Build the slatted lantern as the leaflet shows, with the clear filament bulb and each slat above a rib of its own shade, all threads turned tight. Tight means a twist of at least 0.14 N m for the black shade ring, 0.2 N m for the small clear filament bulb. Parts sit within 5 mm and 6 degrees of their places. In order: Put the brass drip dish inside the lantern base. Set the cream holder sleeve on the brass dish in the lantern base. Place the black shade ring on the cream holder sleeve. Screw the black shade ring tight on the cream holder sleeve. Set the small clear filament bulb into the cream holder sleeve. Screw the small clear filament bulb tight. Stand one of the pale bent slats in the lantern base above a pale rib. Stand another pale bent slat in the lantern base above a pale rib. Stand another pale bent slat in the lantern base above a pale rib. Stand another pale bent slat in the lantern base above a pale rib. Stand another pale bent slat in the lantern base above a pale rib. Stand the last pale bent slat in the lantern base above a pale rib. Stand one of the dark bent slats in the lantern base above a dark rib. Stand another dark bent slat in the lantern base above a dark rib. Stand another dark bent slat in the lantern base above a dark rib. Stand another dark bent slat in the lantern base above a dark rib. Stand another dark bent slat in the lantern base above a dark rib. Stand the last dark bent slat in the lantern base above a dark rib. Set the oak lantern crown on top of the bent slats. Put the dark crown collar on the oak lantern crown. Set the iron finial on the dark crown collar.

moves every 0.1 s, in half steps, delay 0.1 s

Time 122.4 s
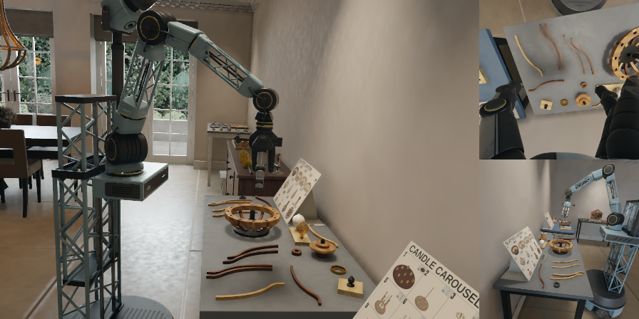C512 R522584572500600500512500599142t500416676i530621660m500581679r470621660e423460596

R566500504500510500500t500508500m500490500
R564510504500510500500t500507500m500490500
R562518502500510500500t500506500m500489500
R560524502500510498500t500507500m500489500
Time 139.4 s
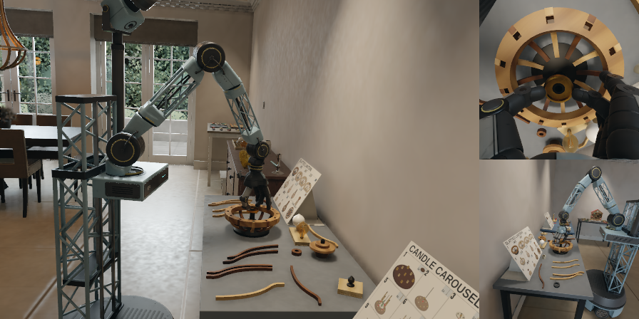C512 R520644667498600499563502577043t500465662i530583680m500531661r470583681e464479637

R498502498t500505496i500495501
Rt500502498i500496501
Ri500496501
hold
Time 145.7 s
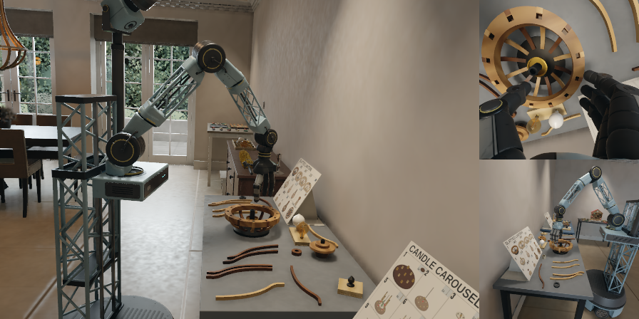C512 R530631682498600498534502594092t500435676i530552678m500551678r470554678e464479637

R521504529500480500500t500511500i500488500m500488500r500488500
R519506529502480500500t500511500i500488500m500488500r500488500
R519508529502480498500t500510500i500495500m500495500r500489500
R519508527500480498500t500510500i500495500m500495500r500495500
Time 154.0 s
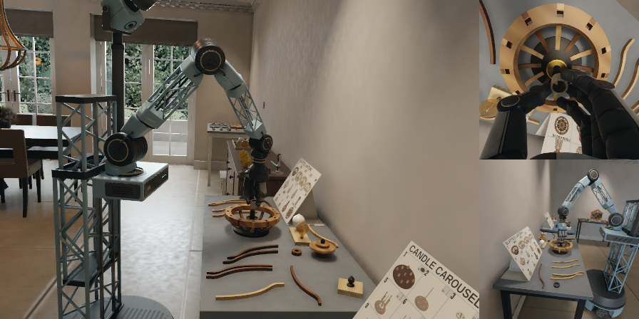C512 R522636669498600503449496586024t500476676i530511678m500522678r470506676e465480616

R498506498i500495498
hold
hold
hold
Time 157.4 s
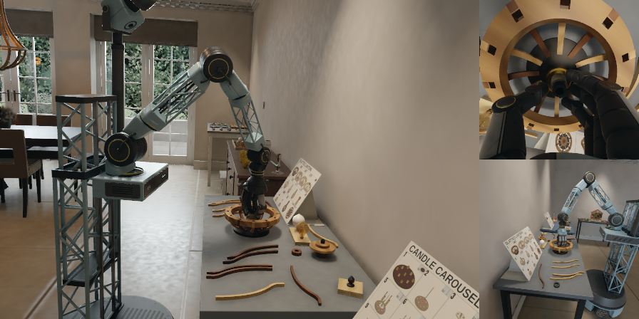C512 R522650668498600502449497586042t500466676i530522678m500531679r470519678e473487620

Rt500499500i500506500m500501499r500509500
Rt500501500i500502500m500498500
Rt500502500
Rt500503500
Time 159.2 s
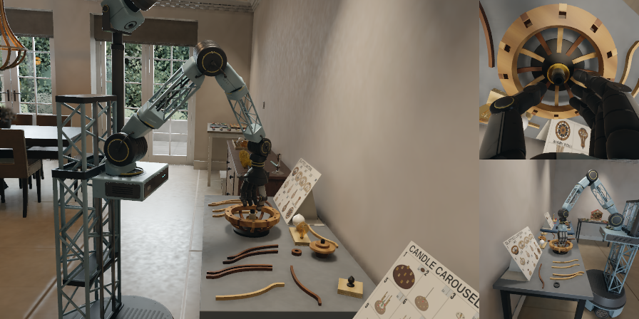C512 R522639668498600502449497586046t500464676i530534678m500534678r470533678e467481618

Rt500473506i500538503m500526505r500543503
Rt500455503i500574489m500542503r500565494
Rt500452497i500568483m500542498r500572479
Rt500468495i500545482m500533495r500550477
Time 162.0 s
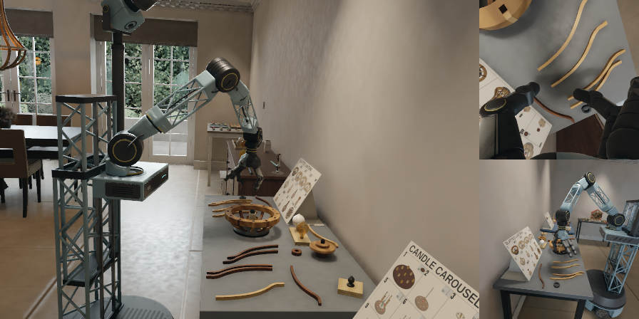C512 R515636739497600501415497552058t500453673i530625656m500534661r470624657e478496653

R492522580500484498500t500510490i500499501m500498499
R492524580502484500500t500508499i500495504m500491497r500496503
R492526578502484500500t500498501i500499500m500501500r500501500
R492526578500484498500t500499496i500501499m500503501
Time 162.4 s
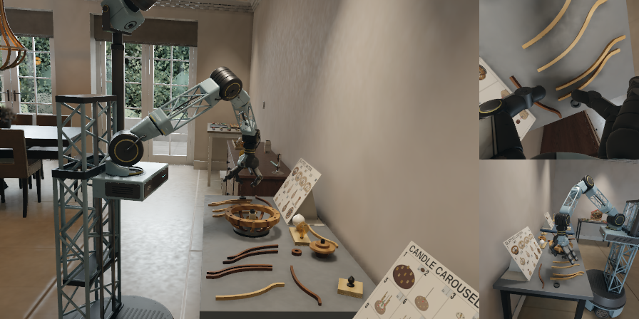C512 R513641756497600500409497542041t500465663i530622659m500530659r470622659e481505665

R490528578500484498500t500499496
R490530576502484498500
R492534574502484500500t500500499
R492536574502486500500
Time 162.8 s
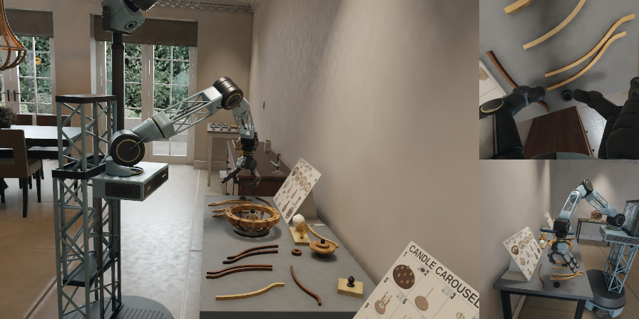C512 R511647772498600500405498531047t500464659i530625656m500534660r470624657e482515678

R492542572502486498500
R494544568502486498500
R494542554500488498500e501558540
R497538536500492498500e501546530
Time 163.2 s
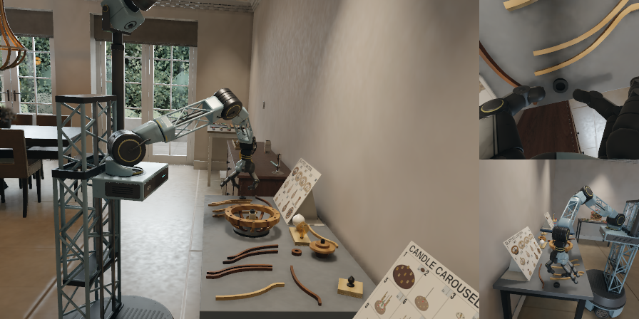C512 R510656787498600500402498520047t500464658i530625657m500534660r470624657e482528690

R499526520
R498514508
R498506502502500500500
R500504500
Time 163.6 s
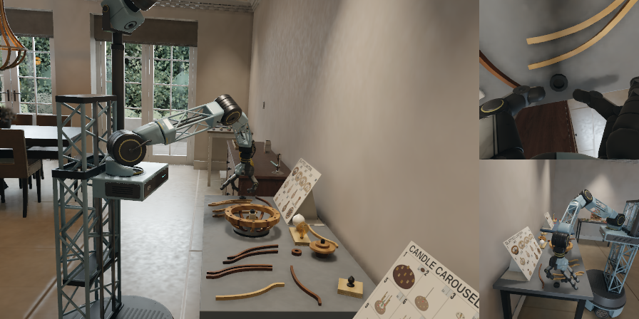C512 R510661791498600499402498518047t500464658i530625657m500534660r470624657e482535695

hold
hold
hold
hold
hold
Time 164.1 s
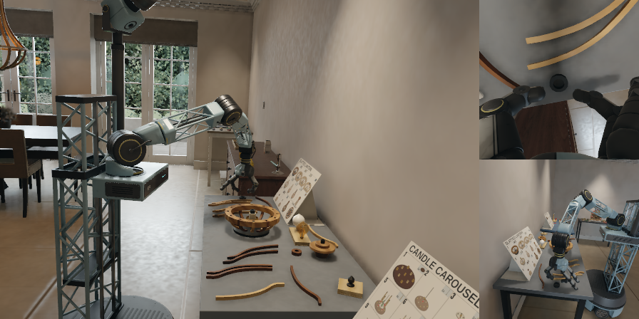C512 R510661791498600500402498518047t500464658i530625657m500534660r470624657e482535695

R500510500
R498520500
R498532500
R500534498
R500530498
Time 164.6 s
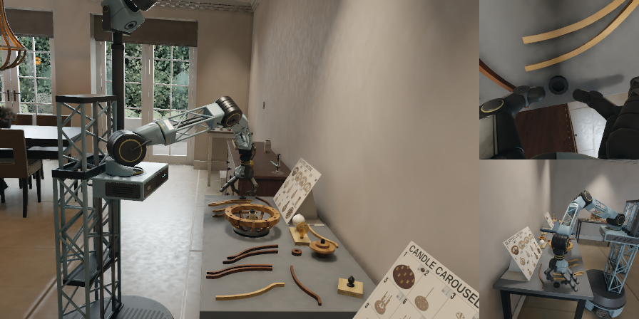C512 R509665792498600500402498518047t500464658i530625657m500534660r470624657e483538696

R500520498
R500508500
hold
R500500500
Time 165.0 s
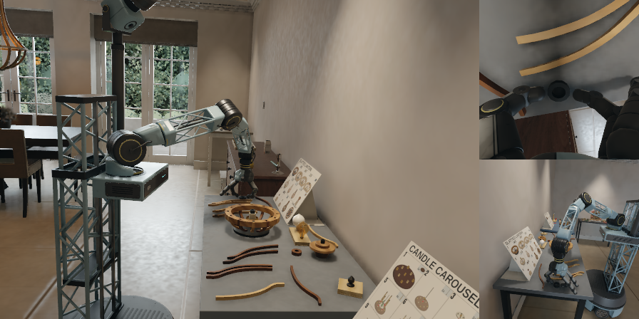C512 R509670791498600500402498518047t500464658i530625657m500534660r470624657e483541697

hold
Rt500501500m500498500
Rt500504500m500495500
Rt500508500m500491500
Rt500510500m500489500
Rt500511500m500489500
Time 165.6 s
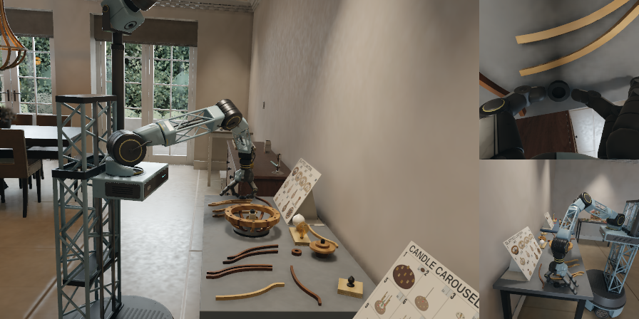C512 R509670791498600500402498518040t500467658i530625657m500530660r470624657e483541697

Rt500500499m500499500
Rt500500498i500498502m500496497r500498502
Rt500501497i500493506m500494496r500493506
Ri500493506m500495497
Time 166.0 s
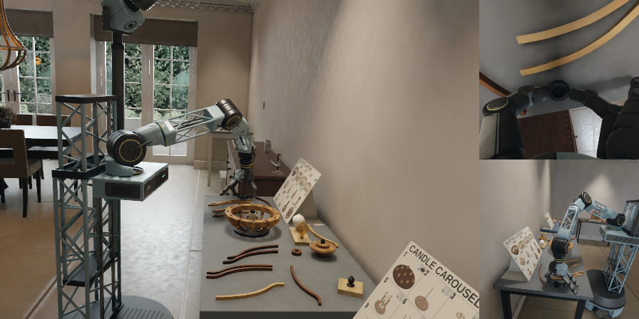C512 R509670791498600500402498518033t500470659i530625657m500526661r470624657e483541697

Rt500504499i500492506m500495499r500492506
Ri500492506r500492506
Ri500492506r500492506
Ri500492505r500492505
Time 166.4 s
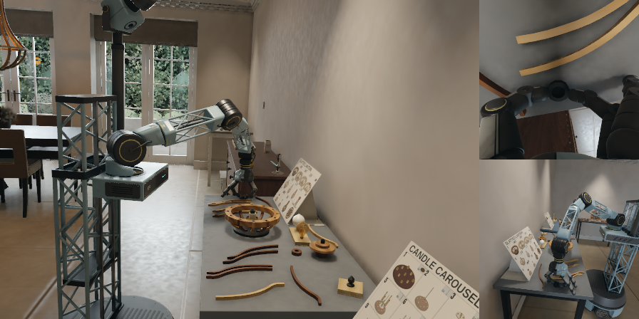C512 R509670791498600500402498518032t500470658i530615664m500525660r470615665e483541697

R500500498
R500490498i500496503
R500476496r500498501
R501460480t500504498i500498502m500494498r500498501
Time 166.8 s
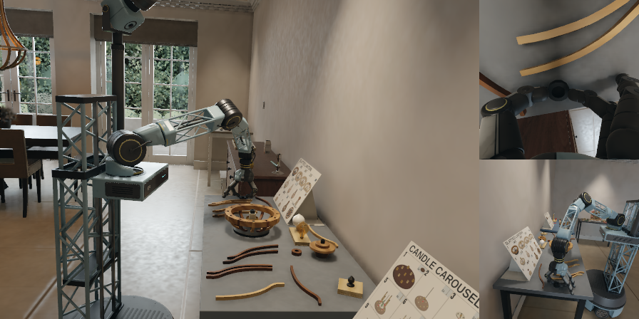C512 R509669791498600500402498518031t500471658i530608669m500525660r470607669e483540696

R505450456i500497502r500496503
R508446422t500505498m500493497r500493504
R509444398i500497502m500492497r500492504
R508448384i500496502r500494503
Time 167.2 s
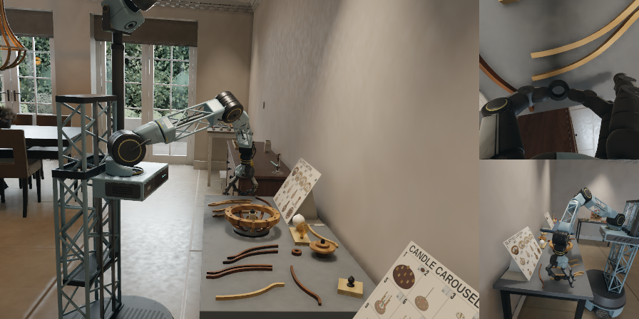C512 R510660783499600500402499518031t500471658i530605671m500525660r470604672e484529688

R508452380r500495502
R508458378
R510460376i500497501r500497501e501438400
R510462376i500496502
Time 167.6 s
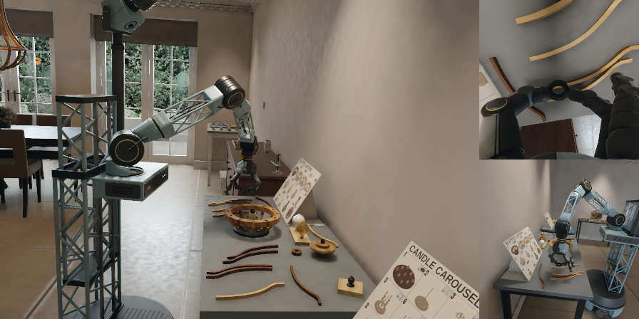C512 R512650758499600501402499518031t500471658i530601674m500525660r470596675e484512669

R510464376
R510466376i500496502r500499501
R510468374
R512470374
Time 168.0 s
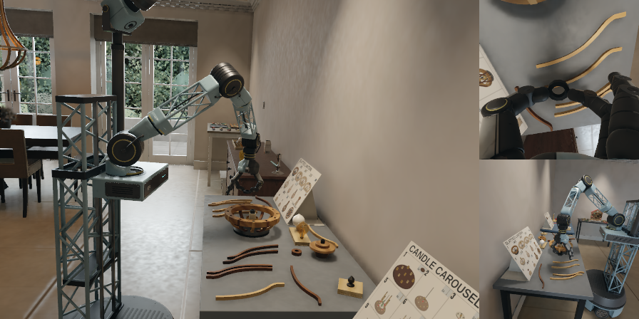C512 R514642732499600501402499518031t500471658i530597675m500525660r470595676e482500648

R510472374
R510476374
R510480374
R510486374
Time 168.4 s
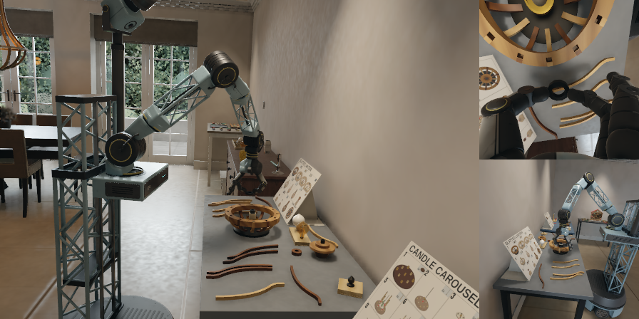C512 R516637705498600501402498518031t500471658i530596676m500525660r470594676e476490629

R510492374
R510506378
R511518388
R508530420
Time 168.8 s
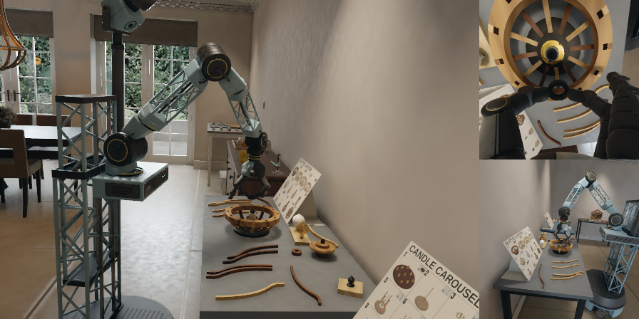C512 R518635679498600501402498518031t500471658i530596676m500525660r470594676e470485612

R503534456
R502528484
R500518494
R500508498
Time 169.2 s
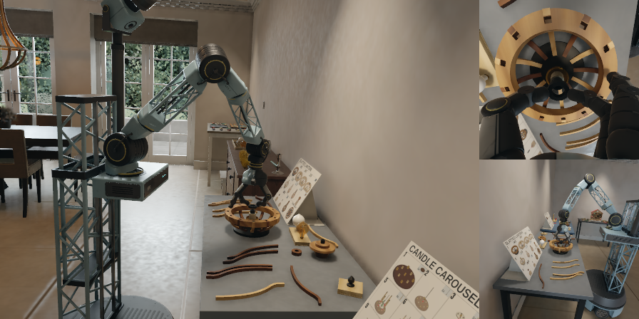C512 R519641667498600500402498518031t500471658i530596676m500525660r470594676e471487607

R500504500
hold
hold
hold
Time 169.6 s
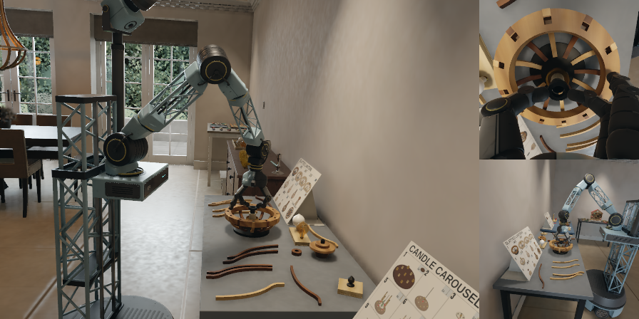C512 R520643666498600500402498518031t500471658i530596676m500525660r470594676e472488607

R500502500502500500500
R500504500
R500506500502500500500
R500508500
R500508500
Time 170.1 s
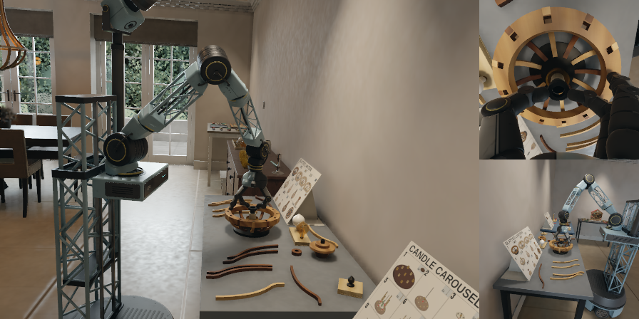C512 R520644667498600501402498518031t500471658i530596676m500525660r470594676e472488606

R500506500
R500504500
hold
hold
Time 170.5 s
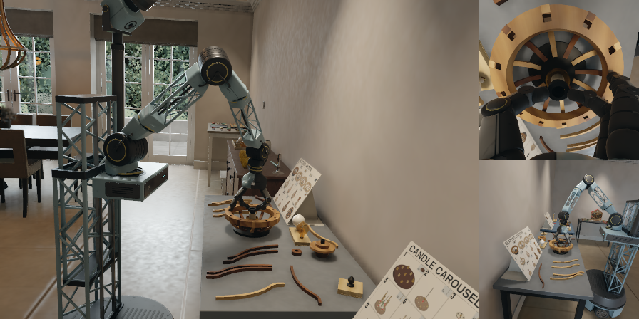C512 R520645667498600501402498518031t500471658i530596676m500525660r470594676e473489606

hold
R500502500
R500506500
R500506500
hold
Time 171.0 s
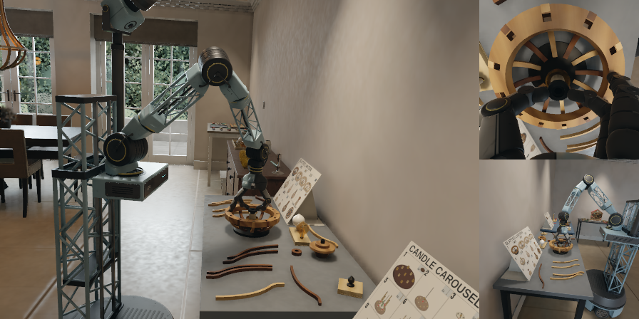C512 R520646667498600501402497518031t500471658i530596676m500525660r470594676e474489607

hold
Rt500502499m500496498
Rt500499500m500499500
Rm500501500
Rt500499500
Rt500498500m500502500
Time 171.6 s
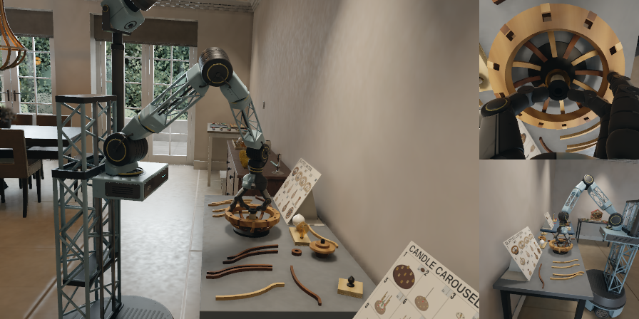C512 R520646667497600501402497518031t500470658i530596676m500524660r470594676e474490606

Rm500502500
Rt500495500i500502499m500506500r500502499
Rt500493500i500507496m500508500r500508496
Rt500495500i500522487r500524486
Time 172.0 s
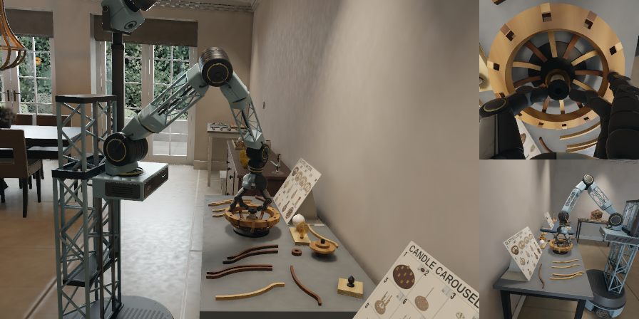C512 R520646667497600501402497518038t500467658i530597676m500529660r470595676e474490606

Ri500520487r500520488
Ri500518487r500517488
Ri500511491r500511491
hold
